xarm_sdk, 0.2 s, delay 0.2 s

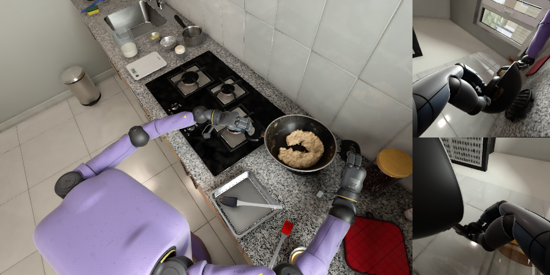R 743 -547 131, 96 16 -24, 24 5 97, 7, tips 17 29 105, 26 51 106, 7 51 106. L 671 -182 133, 33 -76 -57, -4 59 -81, 7, tips 18 -26 105, 26 -48 106, 7 -48 106. Camera 201 -420 891, 39 39 -83, 57 -81 -12
right.set_servo_cartesian([743.4, -546.7, 130.8, 104.0, 0.4, 99.4])
right.set_gripper_position(68)
right.move_thumb(17.1, 28.7, 104.8)
right.move_index(26.3, 50.9, 106.0)
right.move_middle(7.2, 50.9, 106.0)
left.set_servo_cartesian([671.0, -182.2, 133.4, -125.0, 9.5, -162.9])
left.set_gripper_position(69)
left.move_thumb(18.2, -26.1, 104.9)
left.move_index(26.3, -48.4, 106.1)
left.move_middle(7.2, -48.4, 106.1)

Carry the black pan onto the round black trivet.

right.set_servo_cartesian([739.5, -563.4, 100.1, 107.7, 0.6, 98.8])
right.set_gripper_position(0)
right.move_thumb(21.1, 61.4, 86.9)
right.move_index(26.3, 28.8, 92.3)
right.move_middle(7.2, 38.8, 100.3)
left.set_servo_cartesian([670.9, -197.9, 103.1, -124.7, 7.1, -163.8])
left.set_gripper_position(0)
left.move_thumb(15.6, -59.0, 88.9)
left.move_index(26.3, -24.0, 89.3)
left.move_middle(7.2, -38.1, 101.4)
